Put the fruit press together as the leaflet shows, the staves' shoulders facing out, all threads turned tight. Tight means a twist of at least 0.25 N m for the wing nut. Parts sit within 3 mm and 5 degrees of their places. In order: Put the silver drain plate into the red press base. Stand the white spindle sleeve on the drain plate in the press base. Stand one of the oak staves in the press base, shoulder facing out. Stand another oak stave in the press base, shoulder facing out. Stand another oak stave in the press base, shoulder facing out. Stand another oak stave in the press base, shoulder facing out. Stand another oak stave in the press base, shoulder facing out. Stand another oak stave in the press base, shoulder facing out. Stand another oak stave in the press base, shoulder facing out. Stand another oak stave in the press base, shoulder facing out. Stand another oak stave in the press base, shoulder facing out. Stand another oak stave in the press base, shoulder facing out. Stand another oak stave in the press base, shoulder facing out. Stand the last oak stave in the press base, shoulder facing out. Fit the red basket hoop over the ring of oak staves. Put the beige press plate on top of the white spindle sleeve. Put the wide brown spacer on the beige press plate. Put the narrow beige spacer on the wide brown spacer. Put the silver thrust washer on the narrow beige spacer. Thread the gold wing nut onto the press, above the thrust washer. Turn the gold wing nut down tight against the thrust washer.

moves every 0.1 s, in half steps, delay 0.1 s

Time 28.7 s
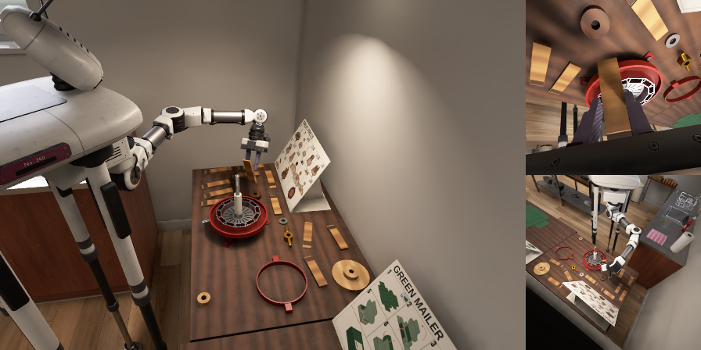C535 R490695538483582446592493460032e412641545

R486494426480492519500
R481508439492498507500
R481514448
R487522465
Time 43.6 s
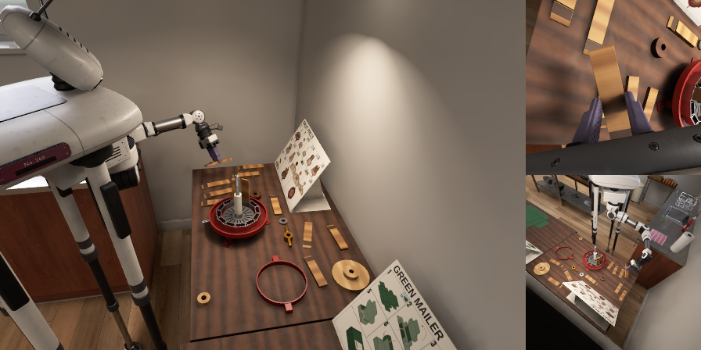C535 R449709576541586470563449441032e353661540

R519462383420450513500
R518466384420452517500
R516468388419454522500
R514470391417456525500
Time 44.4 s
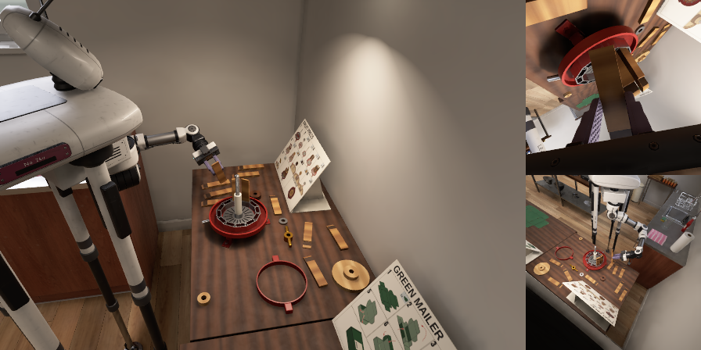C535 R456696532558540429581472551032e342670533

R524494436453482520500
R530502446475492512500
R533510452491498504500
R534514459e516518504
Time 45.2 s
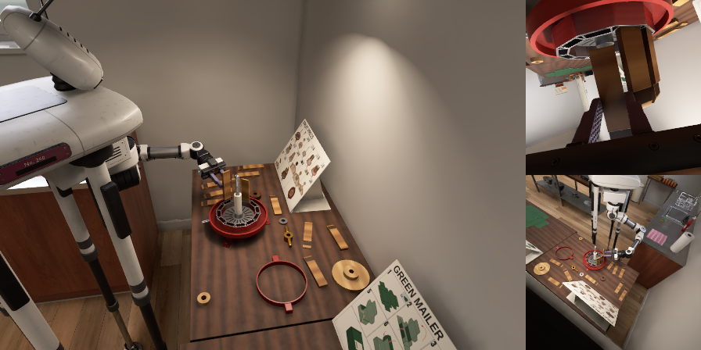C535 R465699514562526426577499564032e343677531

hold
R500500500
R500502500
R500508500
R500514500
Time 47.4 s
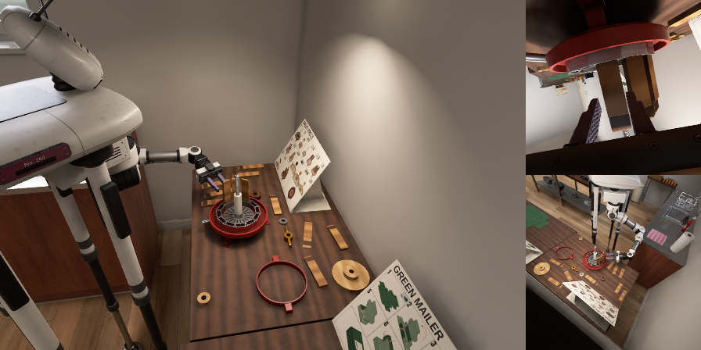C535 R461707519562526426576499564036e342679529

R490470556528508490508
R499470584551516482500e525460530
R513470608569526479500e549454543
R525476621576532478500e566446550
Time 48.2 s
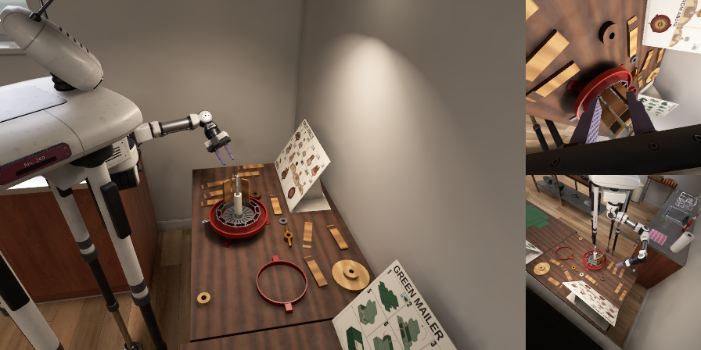C535 R466696559549567444584446509036e358662542

R547514622574556486500
R548524620572558490500
R550538617570562493500
R550550612569564495500
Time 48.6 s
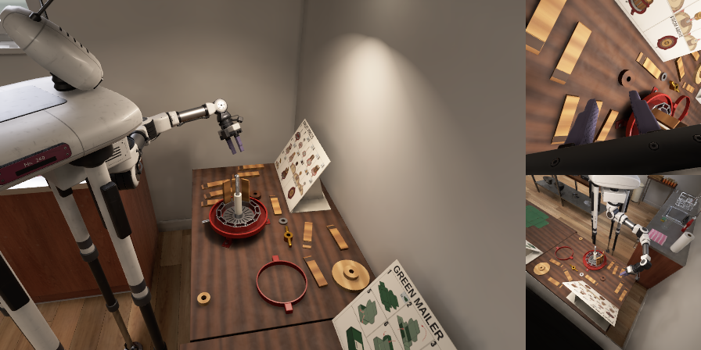C535 R475699584538586466570449449044e379653548

R549564605567564498500
R547578597565564502500
R539584579559560505500
R526584556547548506500
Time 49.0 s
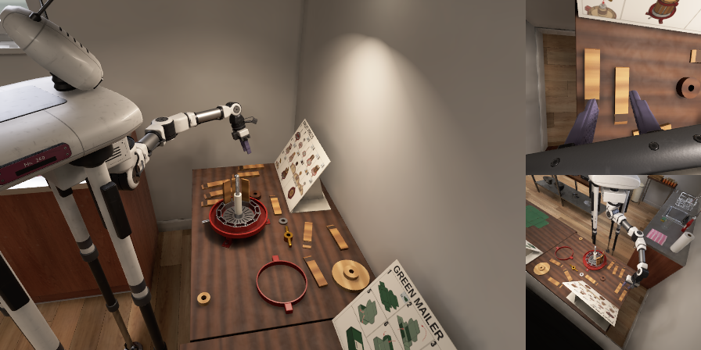C535 R485712604528596492535482408044e400653548

R514572533531532506500
R506558515
R503538504504504500500
hold
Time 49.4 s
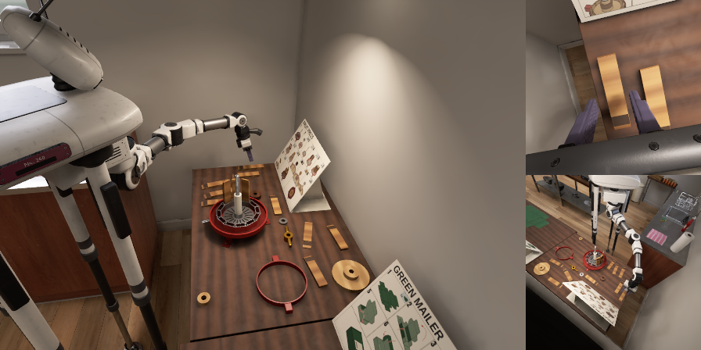C535 R488725610525597504517500401044e407658546

hold
hold
hold
hold
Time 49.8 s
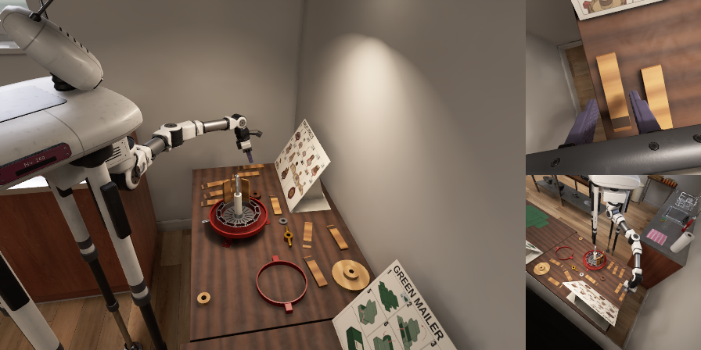C535 R488726610525597505517501401044e407659546

R500522500
R500542500
R500552500
R502544501
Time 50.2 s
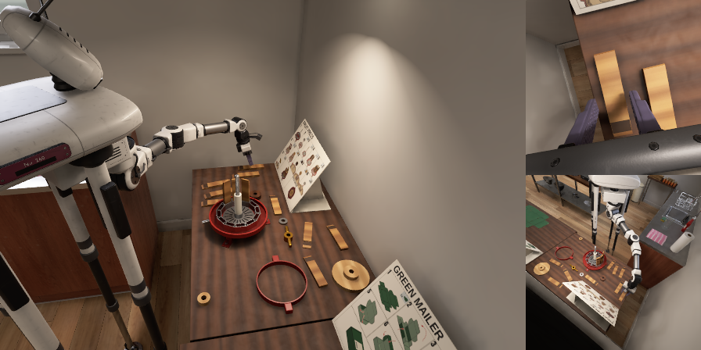C535 R487732610525597505517500401044e408661546

R500530500
R501518498502500501460
R499508502502500501460
R500504500500500500460
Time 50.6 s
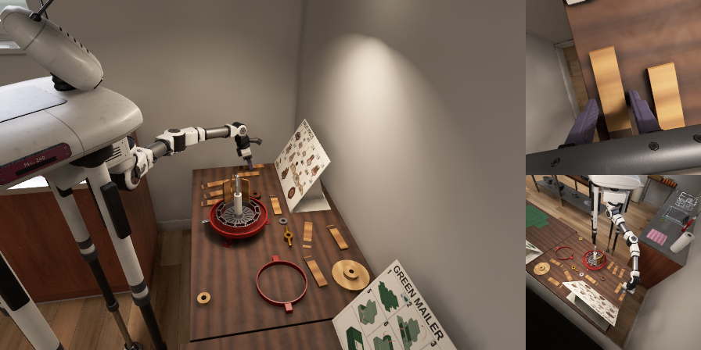C535 R488737610525597505517501401044e410664545

hold
R500500500500500500467
hold
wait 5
R500476500
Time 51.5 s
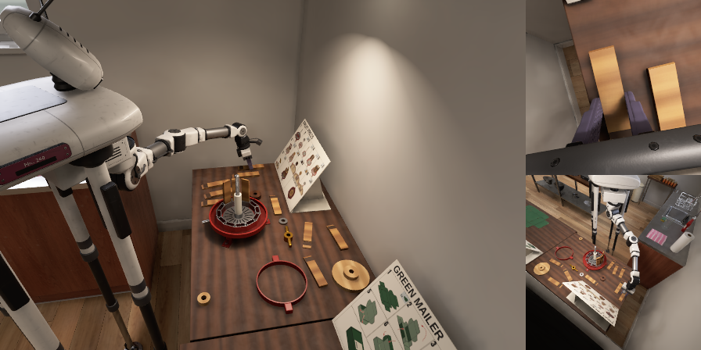C535 R488738610525597505517501401032e410665544

R498452499498498499500
R496434495495492493500
R492434486488484484500
R477438467476470473500
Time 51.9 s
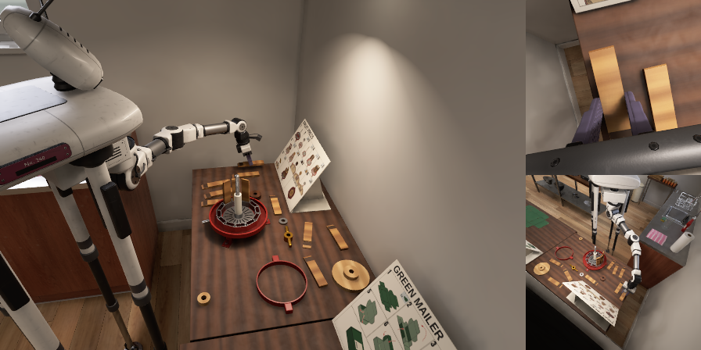C535 R487730610527596504519499402032e407661546

R462446445460456464500
R447454423445446463500
R440460410436444467500
R434466400430444473500
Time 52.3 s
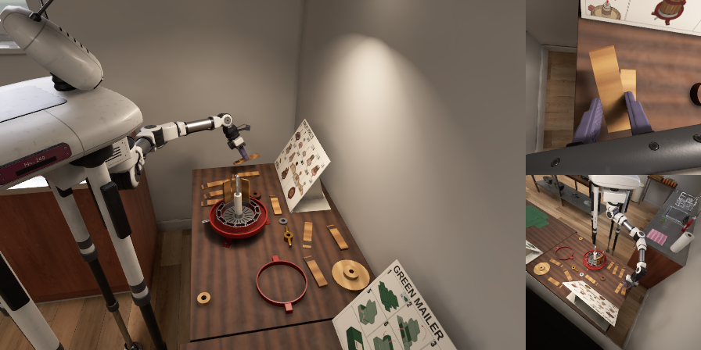C535 R480718600547588493542470415032e382663547

R432470396427446480500
R432472392423448487500
R433474390421450490500
R437474387418452496500
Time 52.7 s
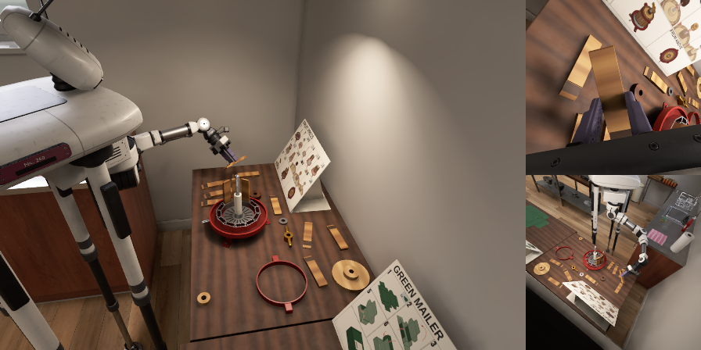C535 R467712579566571476560430461032e356672539

R438472386418454500500
R442470381417456502500
R446470379417456505500
R452468375416458506500
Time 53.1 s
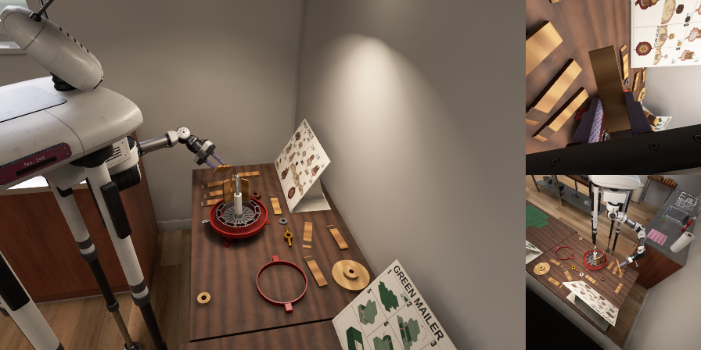C535 R454706556578552466561425525032e335679524

R458466374417462509500
R470464372417464509500
R482464371421466511500
R502470385431470510500
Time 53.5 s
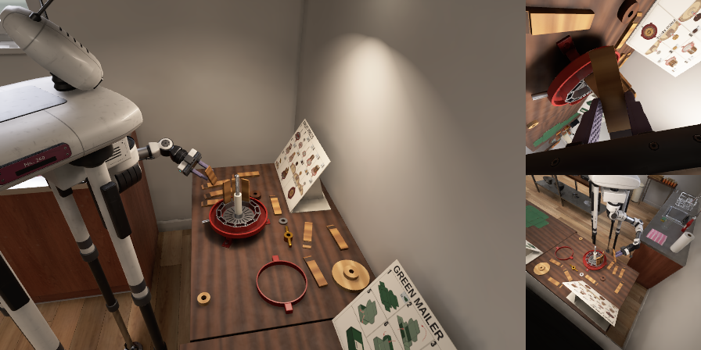C535 R446699530586536464549459577032e317678505

R522476402443476508500
R538490432461486504500e501486507
R547502455480494503500e517494535
R552510472493498501500e529500550
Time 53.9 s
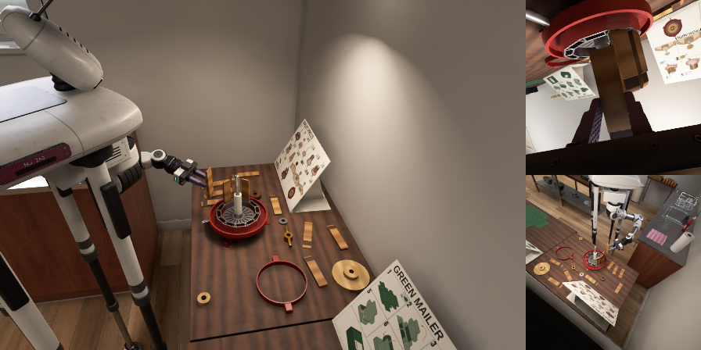C535 R449694510591527467535496594032e311672499

R550514480e532496554
R532522488e525504534
R515526494e513508514
R504518500e505510503
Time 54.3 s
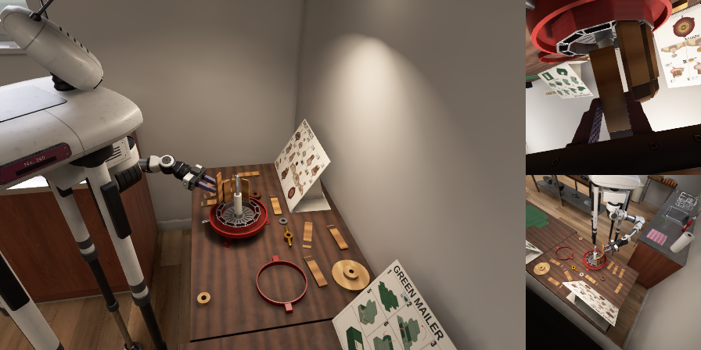C535 R459697505591526467534499594032e317672508

Re502504501
R500500500
hold
hold
R500506500
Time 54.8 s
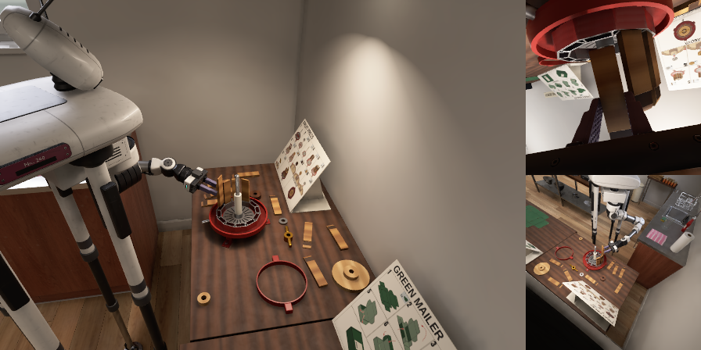C535 R459700505591526467534499594032e318673509

R500514500
R500524500
R500530500
R499534502499500502500
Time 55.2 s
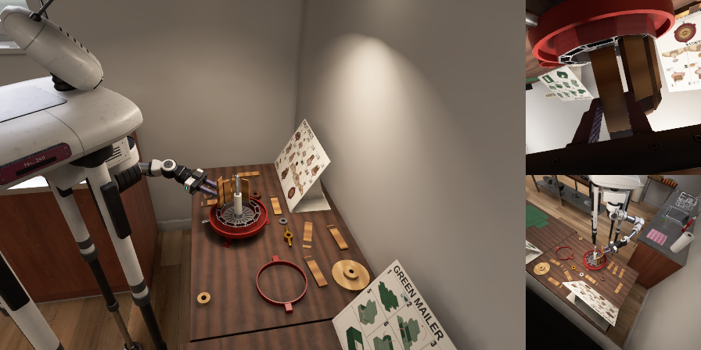C535 R459702505591526467534499594032e318675508

R498534499
R500528500e501522489
R500522500e501520489
R500512500e500510496
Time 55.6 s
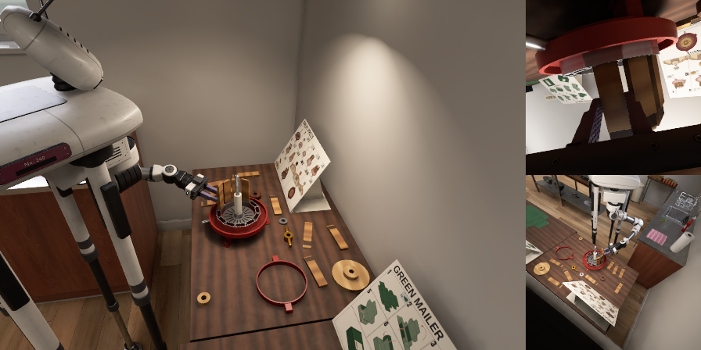C535 R459709505591526467534499594032e319679507

Re500502500
hold
hold
R500500500500500500510
R500500500500500500504
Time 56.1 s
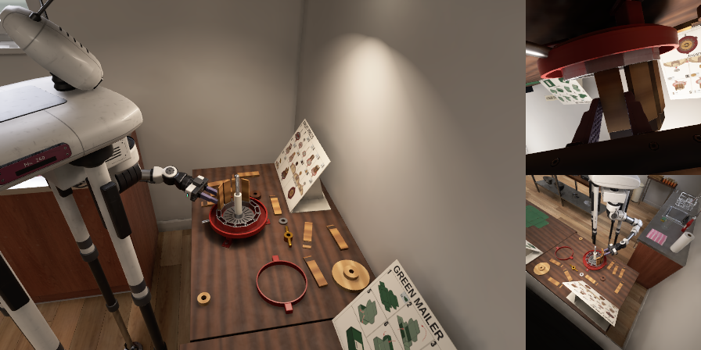C535 R459710505591526467534499594032e319681506

R492496502
R477490508
R465482513
R462476515
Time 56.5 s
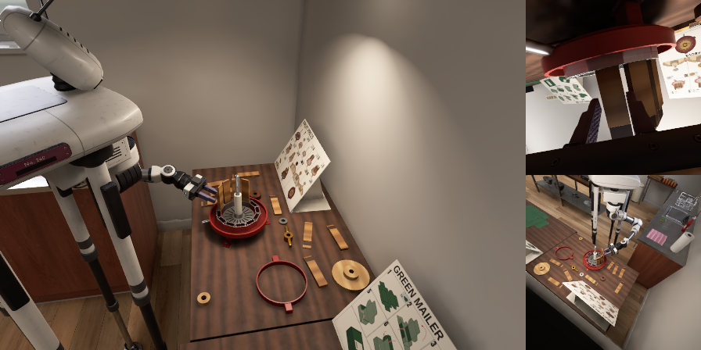C535 R456709506591526467534499594036e317680504

R464472519505500498500
R466472525514502499500
R470474543533508498508
R476478572557514495500
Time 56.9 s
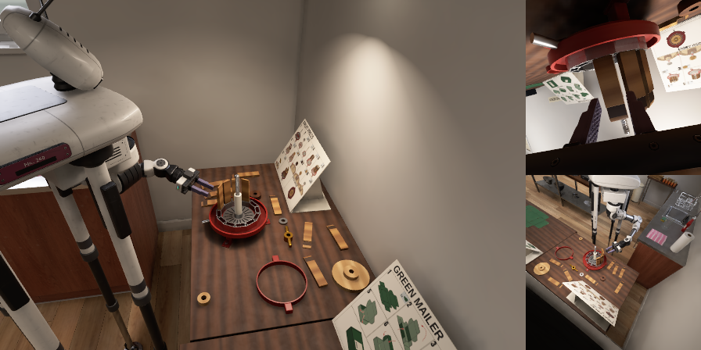C535 R449704510591528468535493593036e312677498

R491486598576518494500e515504527
R506494613586522493500
R522502617590524495500
R534508617590528495500
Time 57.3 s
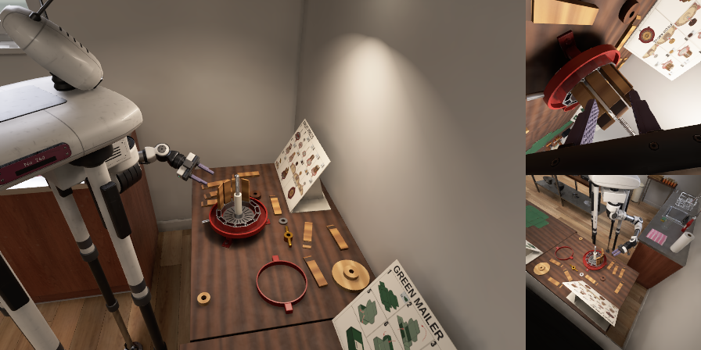C535 R448701531588541475546445570044e315676503

R543512613590530495500
R547516608589532497500
R550518603590532499500
R555522599590534499500
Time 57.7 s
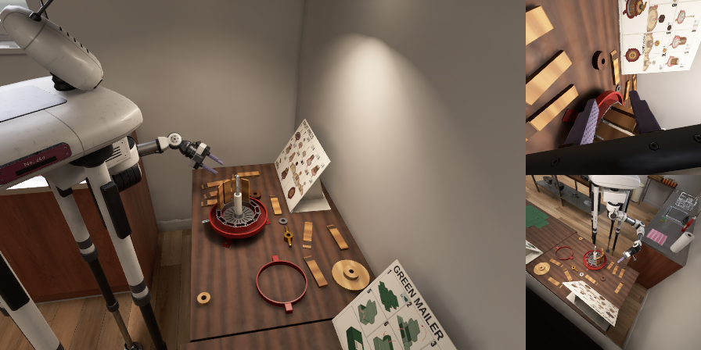C535 R456703554584552485554417513044e326677517

R557524595589536501500
R557526591588538503500
R557528587587538504500
R557532582587540504500
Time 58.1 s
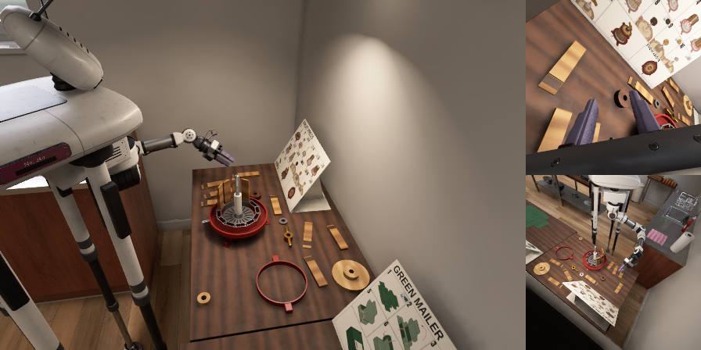C535 R467708573581559497549430448044e340677529

R555538574586540506500
R549542564585540508500
R541544550576536508500
R527546533562530507500
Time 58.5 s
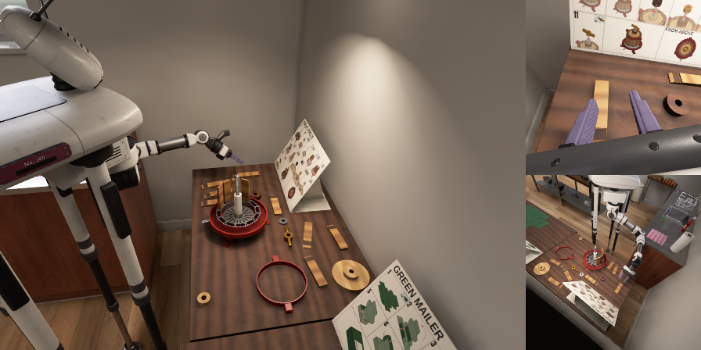C535 R478715588579561510530476407044e353679535

R515546518543520505500
R508542507
R502532501
R500518500
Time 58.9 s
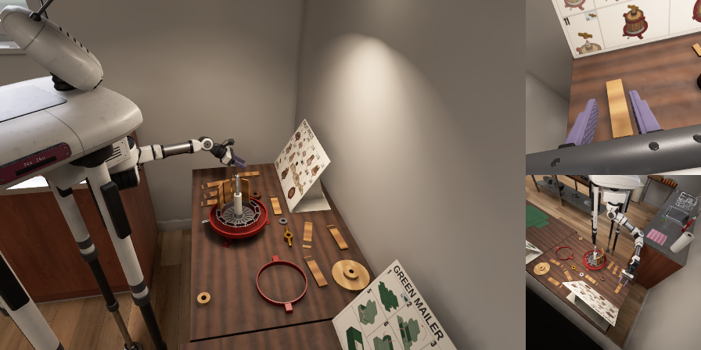C535 R481724591578560515518501402044e358682536

hold
hold
hold
R500520500
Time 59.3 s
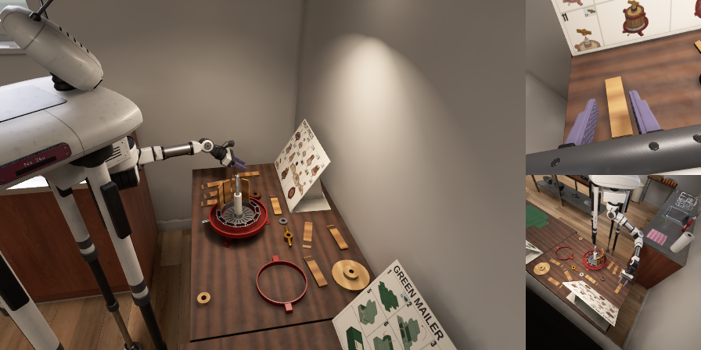C535 R481725591578560515519501402044e358683536

R498540499
R500550500
R500544500
R500532500
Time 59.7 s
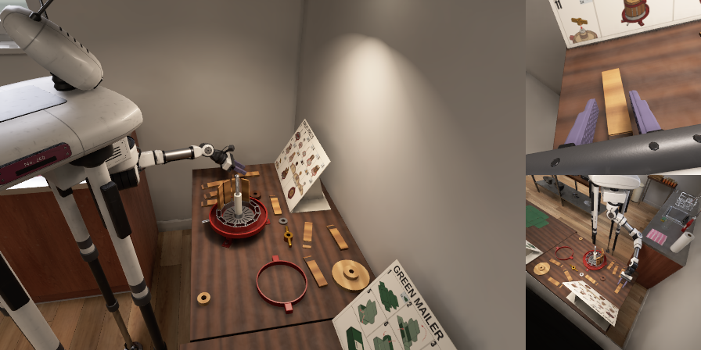C535 R481733591578560515519500402044e359686535

R499518497502500501460
R500508500502500501460
R500504500500500500460
hold
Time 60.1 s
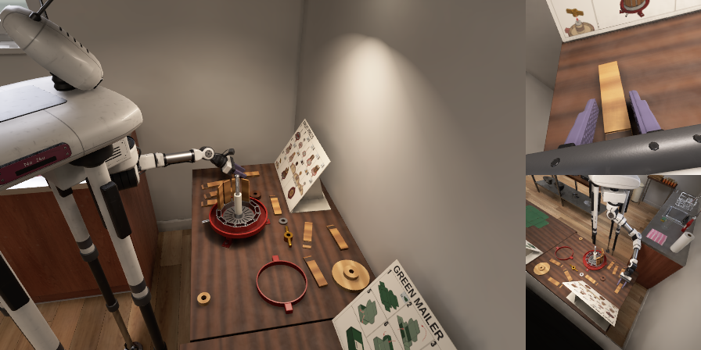C535 R481736591578561515518501402044e359688534

hold
hold
hold
R500500500500500500467
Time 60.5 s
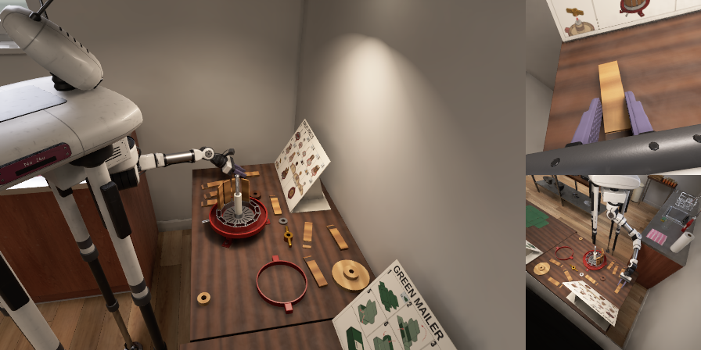C535 R481737591578560515519501402032e360689534

hold
hold
R500474500
R501448498499500502500
R502424492493504505500
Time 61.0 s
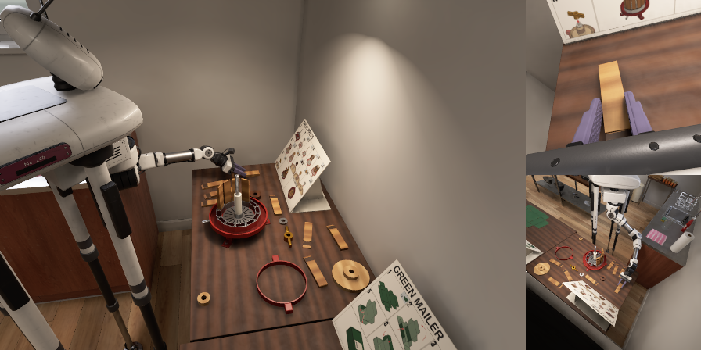C535 R481733591578560515519501402032e359688534

R504416477482508513500
R513406448469512524500
R520402418460516535500
R524400399459516541500
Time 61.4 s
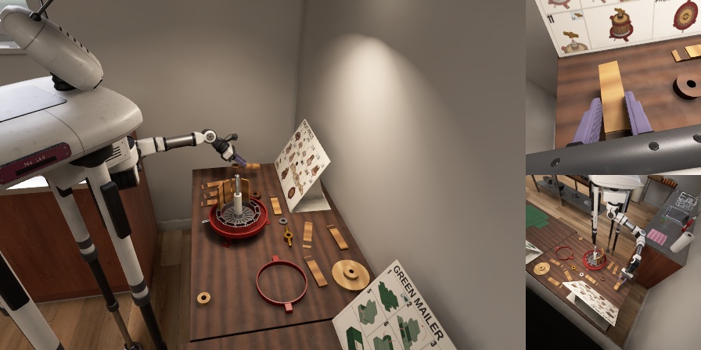C535 R482716584571571501514487402032e360675540

R523400392461514545500
R520400390467510548500
R519402392472508546500
R515408399479506543500
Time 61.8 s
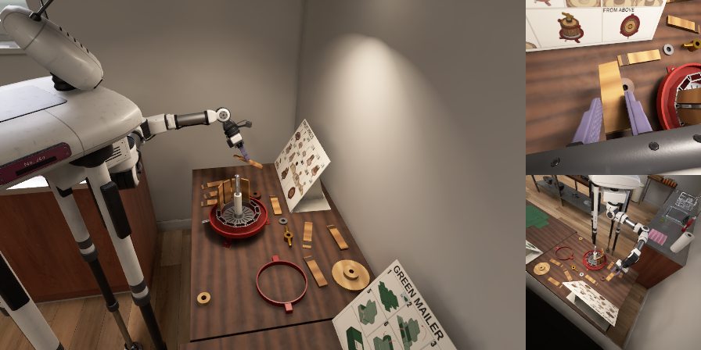C535 R487695562545586476514467407032e373653547

R514418409483504539500
R510438432491502529500
R508460456494502519500
R503480479
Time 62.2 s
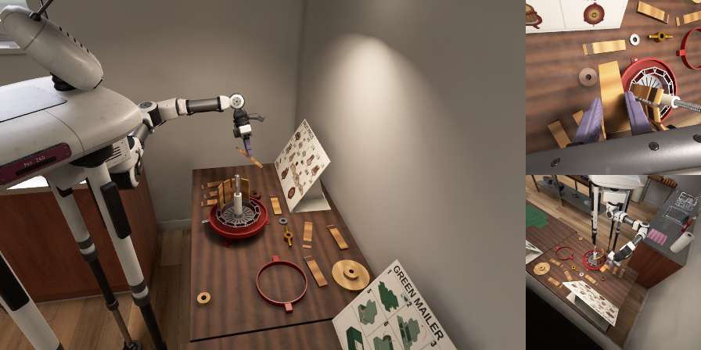C535 R489680546523592467520462410032e387637548

hold
hold
hold
B503502496
B513507483
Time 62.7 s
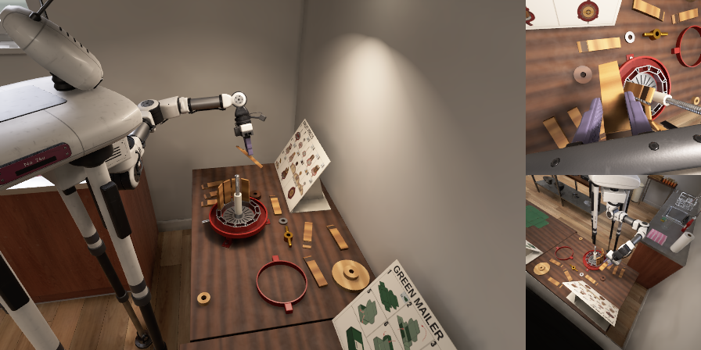C535 R490679544520592465521461410032e389635548

B527513465
B540518448
B548522438
B550523436
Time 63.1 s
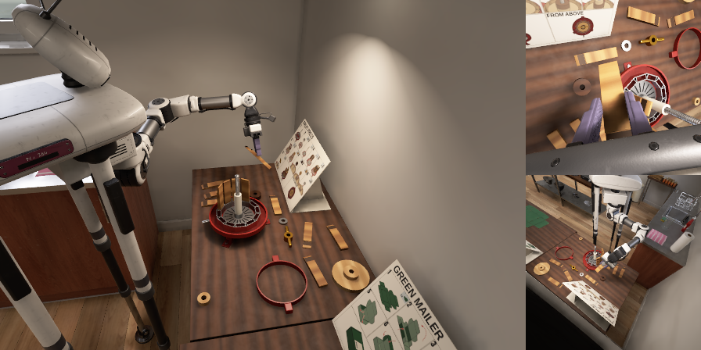C535 R502679542518592464513461409032e403635554

B546521440
B537517451
B524511468
B510505487
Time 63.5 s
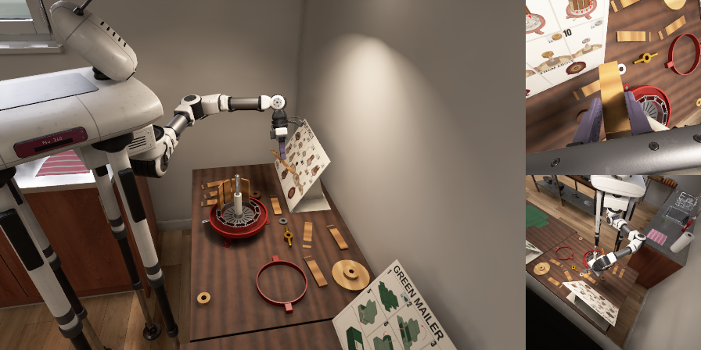C535 R527679535511592461497461408032e431635564

hold
R498496498
hold
hold
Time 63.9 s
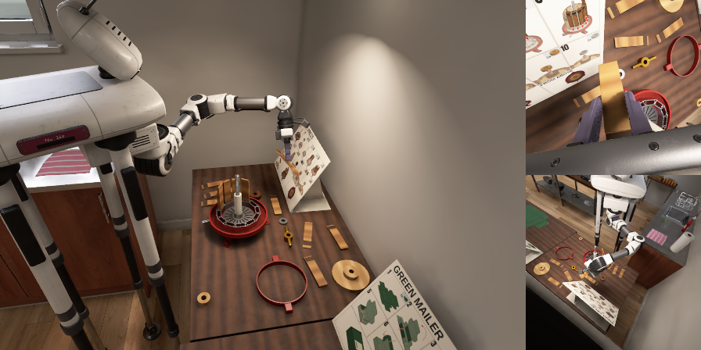C535 R530679534510592461495461408032e435635565

hold
hold
R493504486500500508500
R487514466503502521500
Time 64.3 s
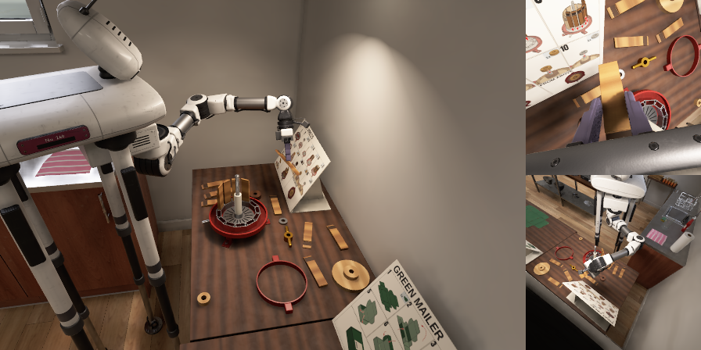C535 R530679534510592461495461408032e435635565

R476526437508502539500
R464536416514502557500
R451544402525500569500
R444544403534498574500
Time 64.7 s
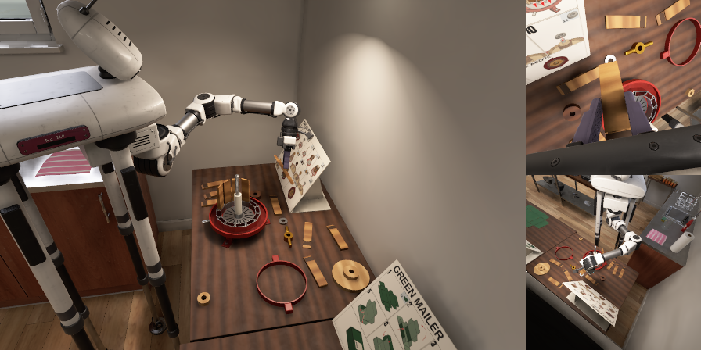C535 R526684522487593465504466406032e446631561

R438538420538496566500
R437530442535494553500
R438520467523496532500
R441514480
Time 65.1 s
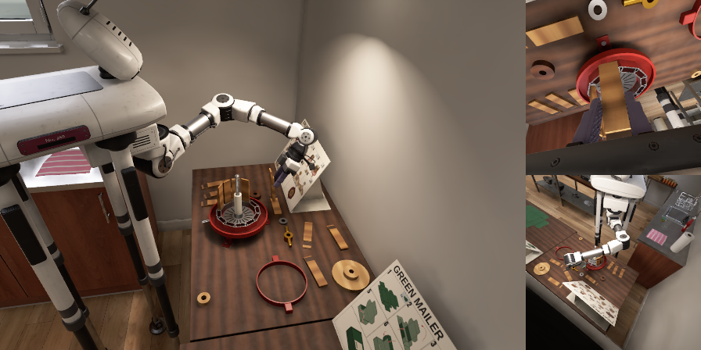C535 R514692506446583486516494401032e464628549

R445514489502500502500
R453516491
R470522495
R486524497
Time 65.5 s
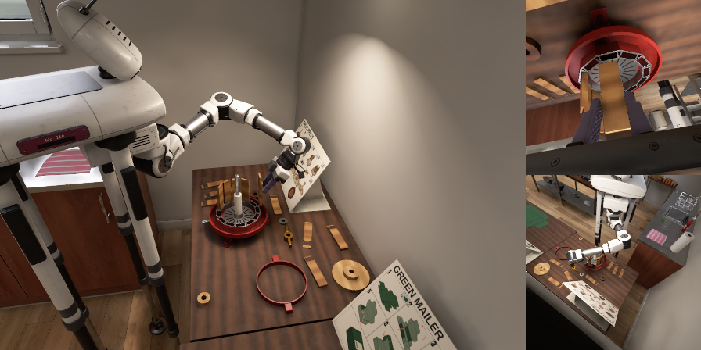C535 R503695503441580490517500401032e461627551

R496516499
hold
R500500500
hold
hold
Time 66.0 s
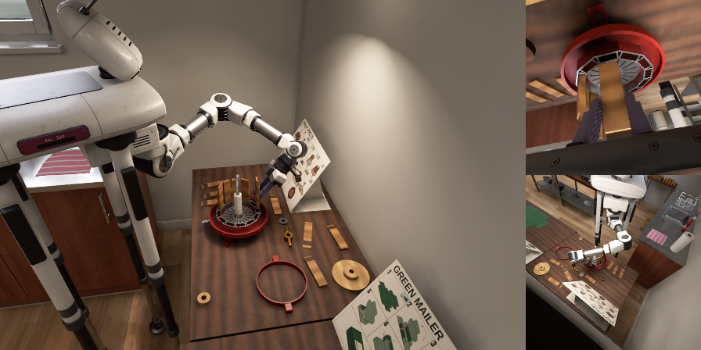C535 R501698502441580490517500401032e460629552

R500506500
R502514498
R502524498
R500530500
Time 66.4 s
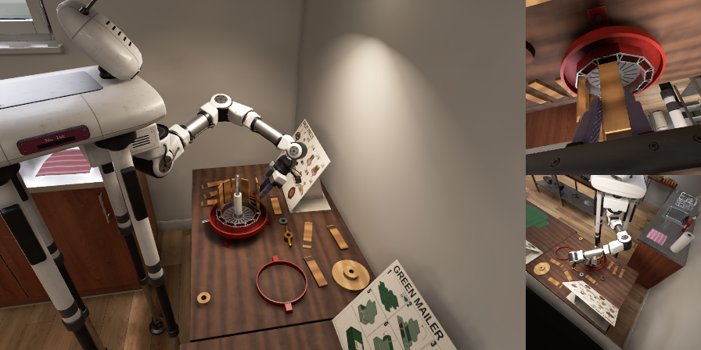C535 R501700502441580490517500401032e460630552

R500534500
R500534500500500498500
R500528500
R500522500
